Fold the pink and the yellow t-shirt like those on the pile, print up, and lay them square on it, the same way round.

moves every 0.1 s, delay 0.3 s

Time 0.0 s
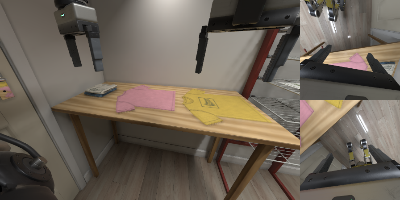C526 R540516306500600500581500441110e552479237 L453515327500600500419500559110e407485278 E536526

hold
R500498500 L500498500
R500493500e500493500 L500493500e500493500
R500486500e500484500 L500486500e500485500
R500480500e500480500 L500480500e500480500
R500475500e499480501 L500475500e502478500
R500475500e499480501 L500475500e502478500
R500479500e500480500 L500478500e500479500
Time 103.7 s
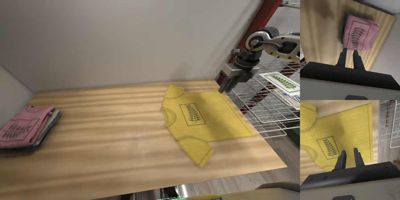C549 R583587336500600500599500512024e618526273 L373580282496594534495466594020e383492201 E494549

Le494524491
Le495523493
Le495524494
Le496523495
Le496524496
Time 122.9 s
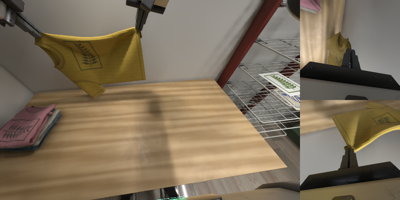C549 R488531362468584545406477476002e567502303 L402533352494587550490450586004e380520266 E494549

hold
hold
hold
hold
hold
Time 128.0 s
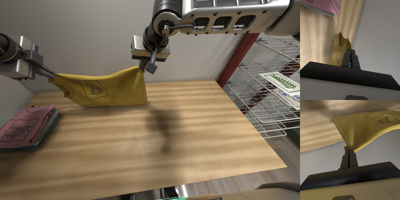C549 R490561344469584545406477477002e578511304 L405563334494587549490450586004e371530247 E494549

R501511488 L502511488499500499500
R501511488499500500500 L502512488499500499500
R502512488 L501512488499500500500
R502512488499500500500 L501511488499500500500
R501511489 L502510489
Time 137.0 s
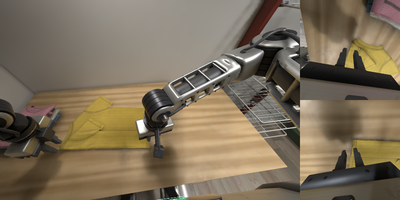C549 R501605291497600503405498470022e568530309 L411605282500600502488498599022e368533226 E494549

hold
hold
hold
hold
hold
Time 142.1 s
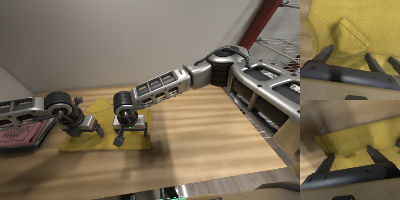C549 R479617298500600500400500499100e546539310 L432617298500600500600500498100e376544257 E494549

R500501493 L500500494
R500501493 L500501494
R501501492 L500501495
R501501492 L500500495
R500501493 L500500495
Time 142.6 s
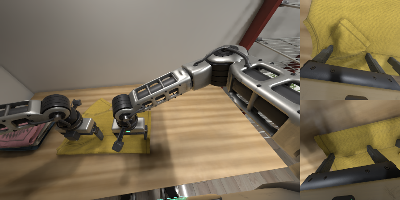C549 R479617295500600500400500499100e546539310 L432617295500600500600500498100e375543255 E494549

R500501495 L500501497
L500501499
hold
hold
R501489499505500500500 L500488501
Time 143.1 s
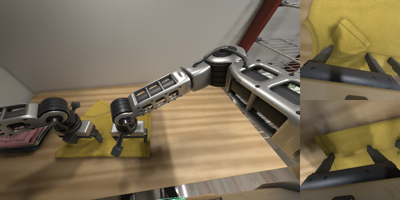C549 R479617292500600500400500499100e545539310 L432617292500600500600500498100e374543253 E494549

R501478500509500501500 L502477503
R499481499509500502500 L506481511499500500500e504493512
R499492498507501501500 L511491519497500500500e510496524
R498498497505501500500 L512496523496499499500e513500526
R498498497505500501500 L512497523496499499500e513502524
R499497497506500501500 L512496522497500500500e514503523
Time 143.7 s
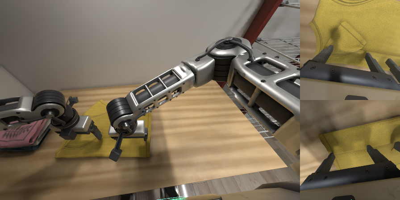C549 R479611291498599510400499499100e544534310 L433611294500600500600500498100e374541255 E494549

R499498497506501501500 L512496523497500500500
R499498497505501501500 L512497523497499499500
R497498498505500500500 L512498522497499499500
R487501500505500500500 L514502518497500500500
R476505502504500500500 L517506514497500500500
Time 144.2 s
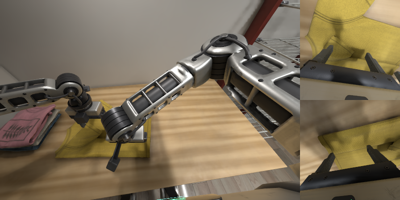C549 R479610290497598520400497500100e540533310 L439609305501600493600499498100e382542268 E494549

R471506503504500500500 L517509511497500500500
R471506504504500501500 L517509511497500500500
R471506504504500501500 L518508511498500499500
R473506503503500501500 L517508511498500499500
R483508502502500501500 L510510507
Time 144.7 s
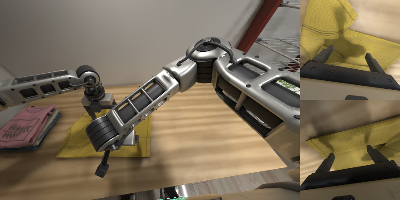C549 R470611290497595530400497500100e530534307 L448610316501599486600498499100e392545279 E494549

R495510501 L503512502
R500510500 L500512500
R500507499 L500509500500500500500
R500504500
L499503500
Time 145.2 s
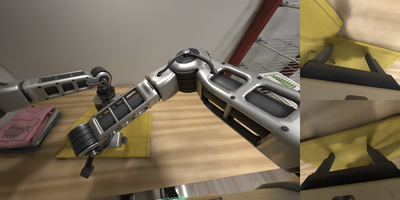C549 R459615291496594534400496500100e521538303 L455615320502598483600498500100e399548284 E494549

hold
hold
R500502499
R500502498
R500502496
R500502494
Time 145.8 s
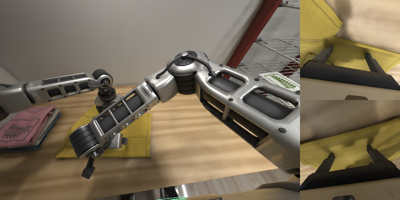C549 R459617292497594534400497500100e521539303 L455618320501599483600498500100e400549284 E494549

R500502493e503510500
R500502493e504513500
R500502494
R500502494
R500502493
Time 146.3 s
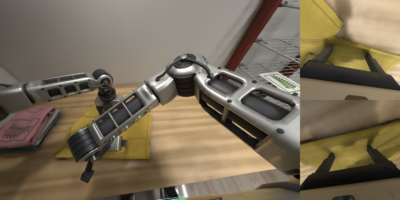C549 R459617289497594534400496500100e520540303 L455618320501599483600498500100e400549284 E494549

R501502493
R501502493
R500502493
R500502493
R500502493
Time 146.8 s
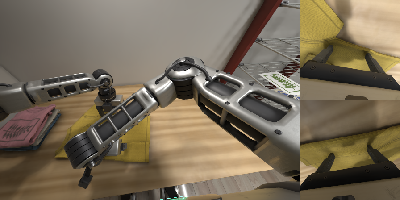C549 R459616287496594535400496500100e520542302 L455618320501599483600499500100e400549284 E494549

R500502493
R501502493e501508499
Re502509499
hold
hold
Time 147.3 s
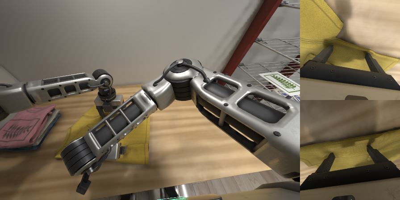C549 R459616283496594535400496500100e519543301 L455618320501599483600498499100e400549284 E494549

hold
R500495499498500500500 L500496501501500499500
R501488499497500500500 L499489501502500500500
R501485500 L499483502502500500500
R501485501498501500500 L500484501502500500500
R501491501 L500490501
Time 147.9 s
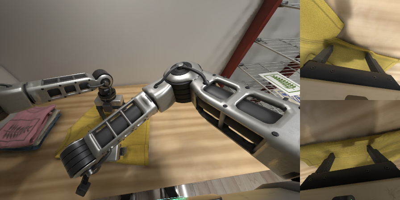C549 R459616282497594534400497499100e519544301 L455617320502599483600498499100e399549284 E494549

R500497500499500500500
hold
hold
R508497505499493498460 L495497503501493500460
R516494509497486497460 L490494507503485501460
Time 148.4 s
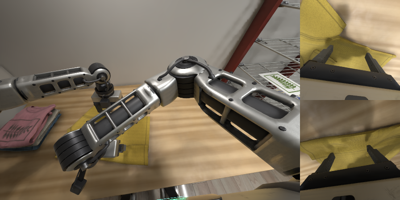C549 R459610283497595531400496500100e521542303 L454611321501599486600499499100e398546284 E494549

R519492511496484496460 L488492509504483502460
R519492510496484495465 L488492508503483502462
R518492510496483496500 L487492508503483501500
R518493511496483496500 L487492508504484501500
R519493511496484495500 L488492509504484502500
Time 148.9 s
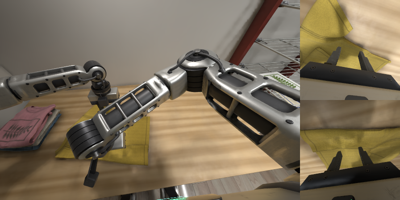C549 R465608286496596527401500484051e528538306 L451609323502599490599500517054e395545282 E494549

R519492510496484495500 L488492508503483502500
R519492511496484496500 L487493508503483502500
R519493511496484496500 L488493508503483502500
R517495513497484497500 L490495507502484501500e497495498
R515498514497484498500 L492498505501485500500e498496499
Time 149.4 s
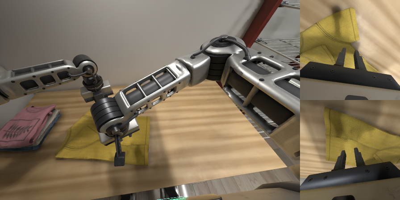C549 R475603291497598518412506453026e541533310 L444604328501600497588500547026e392542279 E494549

R515500515497485498500 L493499505500485500500
R515499515497485498500 L492500505500485500500
R515499515497485498500 L493499505500485500500
R515499516498485498500 L493499504500485500500
R516499515498485499500 L493499505500485500500
